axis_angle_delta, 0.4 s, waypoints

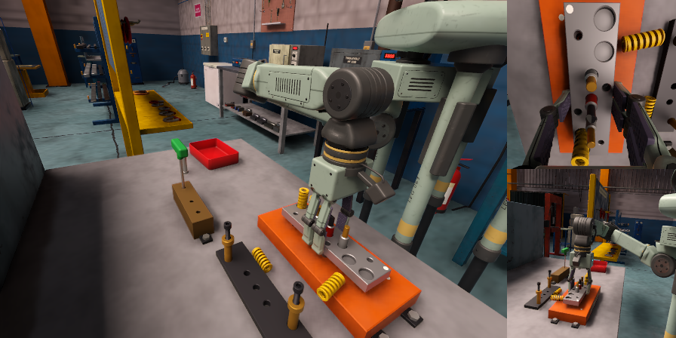R 389 377 63, 0 1 -100, 81 58 0, 56. Base. Camera 497 738 364, 8 -89 -45, -99 -10 3

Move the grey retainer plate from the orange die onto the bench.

position: 0.0 0.0 1.8; rotation: 0.72 -0.66 -0.22 0.2; gripper: 4.6
base: 0.0 0.0 0.0
